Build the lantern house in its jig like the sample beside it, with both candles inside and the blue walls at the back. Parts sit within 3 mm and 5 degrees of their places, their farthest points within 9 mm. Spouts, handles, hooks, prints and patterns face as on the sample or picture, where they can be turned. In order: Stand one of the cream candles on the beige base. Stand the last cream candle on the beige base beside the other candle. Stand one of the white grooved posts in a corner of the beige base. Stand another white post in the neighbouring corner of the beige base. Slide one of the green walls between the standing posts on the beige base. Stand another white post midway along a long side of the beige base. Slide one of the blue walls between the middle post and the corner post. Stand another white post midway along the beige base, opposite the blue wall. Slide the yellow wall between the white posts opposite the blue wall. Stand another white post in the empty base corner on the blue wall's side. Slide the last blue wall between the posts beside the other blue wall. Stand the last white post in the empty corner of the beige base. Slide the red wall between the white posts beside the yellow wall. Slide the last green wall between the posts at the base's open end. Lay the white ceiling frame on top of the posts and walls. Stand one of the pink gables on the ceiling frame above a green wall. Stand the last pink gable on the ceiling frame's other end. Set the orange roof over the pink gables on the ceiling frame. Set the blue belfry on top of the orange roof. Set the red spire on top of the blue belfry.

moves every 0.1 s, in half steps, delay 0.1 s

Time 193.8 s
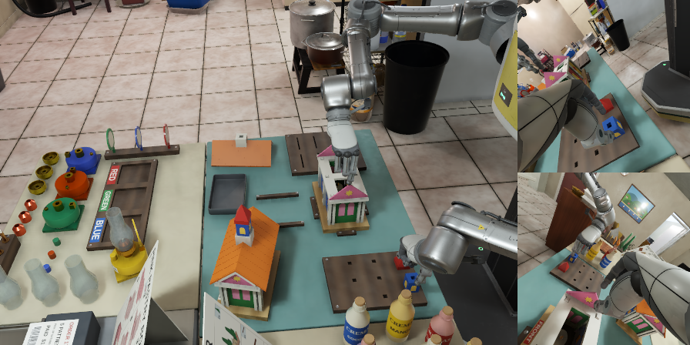C539 R548695489499598482497482402022t514524634i516577635m507547580r489543571e578632602 L585726428500600500506500400022t514476634i516423635m507453580r489456571e657652362

R454506564502532499500
R447510569504534500500
R444514572504536500500
R444514572504538500500
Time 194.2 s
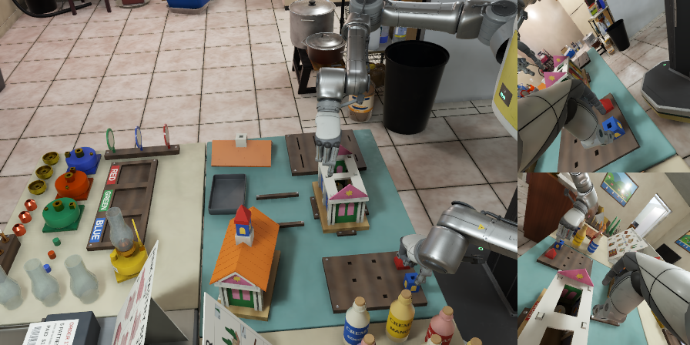C539 R538697501496599485476485404028t514520634i516582635m507547580r489543571e582632611 L585726428500600500506500400022t514476634i516423635m507453580r489456571e657652362

R444514572504538498500
R444514571504536498500
R443516573504538500500
R445516570504538500500
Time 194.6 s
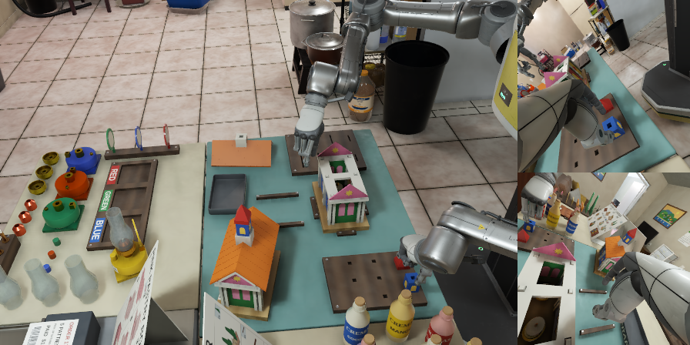C539 R525701516494599489450488414028t514520634i516582635m507547580r489543571e585636618 L585726428500600500506500400022t514476634i516423635m507453580r489456571e657652362

R444514572502536499500
R444514572502536499500
R443514573504538498500
R444516571504538498500e504510505
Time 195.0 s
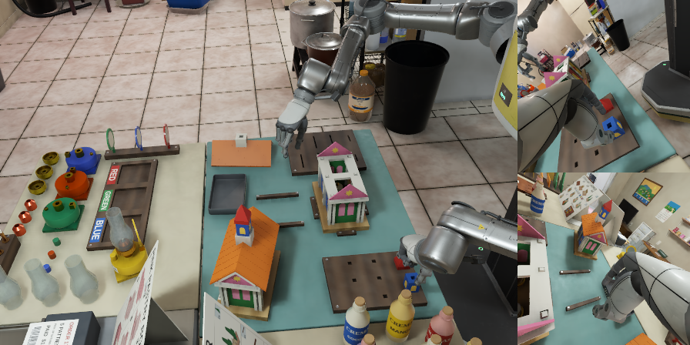C539 R513704532494600493429490431028t514520634i516582635m507547580r489543571e588640622 L585726428500600500506500400022t514476634i516423635m507453580r489456571e657652362

R444516571504536498500e499508498
R444514571504536498500
R444514571501538497500
R444516572501538497500
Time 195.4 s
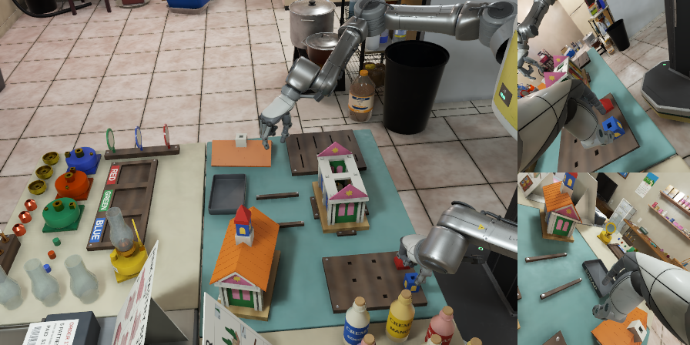C539 R501708547495600496412493452028t514520634i516582635m507547580r489543571e589642622 L585726428500600500506500400022t514476634i516423635m507453580r489456571e657651361

R444516572504536498500
R444514571504536498500
R443514569501538497500
R444516571501538497500
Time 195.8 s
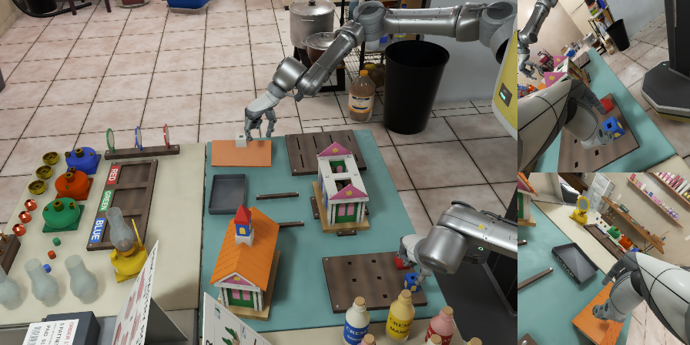C539 R487712564497600498402497481028t514520634i516582635m507547580r489543571e587645619 L585726428500600500506500400022t514476634i516423635m507453580r489456571e657651361

R445518570503536497500e483512462
R446520567501534497500e477514453
R455520552501530497500e480518450
R467522540502524499500e482520453
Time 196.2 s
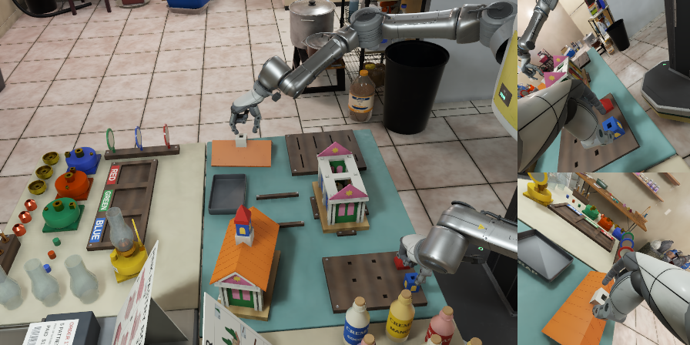C539 R476716577500600499400500504028t514520634i516582635m507547580r489543571e584648612 L585726428500600500506500400022t514476634i516423635m507453580r489456571e657651362

R484520522503514501500
R495516509501506502500
R503510501
hold
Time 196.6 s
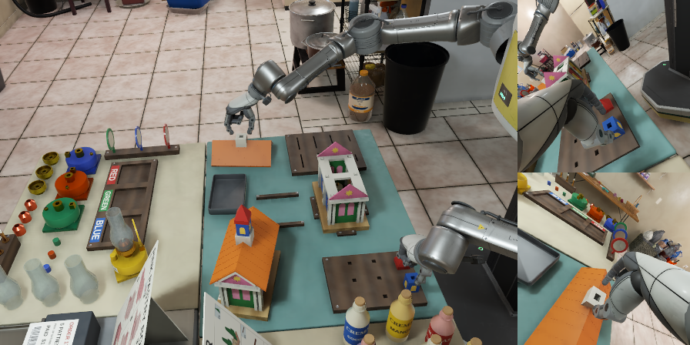C539 R475719579500600499400500509028t514520634i516582635m507547580r489543571e583650608 L585726428500600500506500400022t514476634i516423635m507453580r489456571e657651361

hold
hold
R503508501
R503518501t501504500i500499500
R503522501502500499500t501507500i500496500
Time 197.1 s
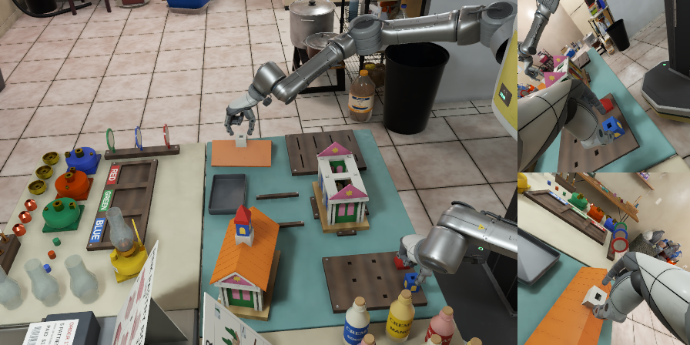C539 R475721579499600500400500509028t514520634i516582635m507547580r489543571e583652608 L585726428500600500506500400022t514476634i516423635m507453580r489456571e657651361

R503520501
R503512501500500500500t501505500i500496500
Rt500498500i500496500
Rt500507498i500493499
